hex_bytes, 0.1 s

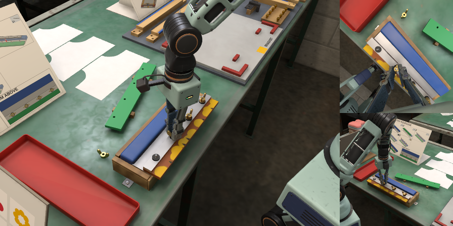R 43 607 553, 0 100 0, -51 0 86, 14. Base. Camera 1520, 4 70 71, 100 -5 0

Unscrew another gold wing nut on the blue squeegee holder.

8008008007E880C567FFB800800800
